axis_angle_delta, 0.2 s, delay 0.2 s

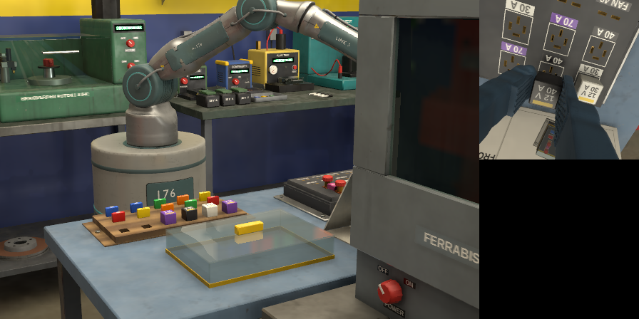R 603 405 90, -1 -1 -100, 2 100 -1, 27. Base. Camera 1811 -701 499, -85 48 -24, 49 87 0

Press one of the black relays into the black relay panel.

position: 0.1 0.2 -0.9; rotation: 0.88 -0.47 0.03 0.6; gripper: 0.0
